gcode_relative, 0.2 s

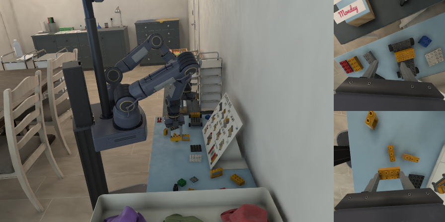R 336 -109 74, 1 0 -100, 99 -13 1, 57. L 530 170 95, 0 1 -100, 70 -72 0, 64. Base. Camera -108 -1428 883, 26 87 -42, 94 -32 -7

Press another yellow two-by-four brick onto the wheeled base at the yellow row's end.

T1 G91 G1 X31.2 Y24.8 Z21.3 A0.4 B0.1 C-2.3 S46.0
T2 G91 G1 X-18.4 Y9.4 Z-2.1 A-0.2 B0.4 C-8.6 S63.7
